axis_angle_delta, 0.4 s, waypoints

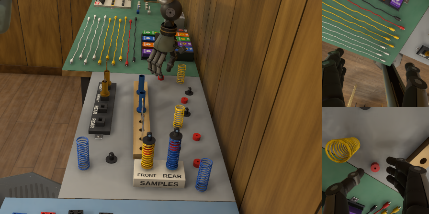R 628 -12 863, -5 -2 -100, -91 -40 5, 48, tips 0 -34 145, 23 32 147, 0 32 147, -23 32 147. L 445 276 1079, 0 0 -100, 0 -100 0, 126, tips 0 76 145, 23 -74 147, 0 -74 147, -23 -74 147. Base. Camera 153 -1054 1451, 35 76 -55, 93 -37 8

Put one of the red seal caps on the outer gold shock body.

right position: -0.1 -0.1 -2.0; rotation: 0.00 -0.48 -0.88 0.6; gripper: 3.6; thumb: 0.0 0.5 0.0; index: 0.0 -0.6 0.0; middle: 0.0 -0.6 0.0; ring: 0.0 -0.6 0.0
left position: 0.0 -0.1 0.0; rotation: 0.68 -0.72 0.12 0.1
base: 0.0 0.0 0.0
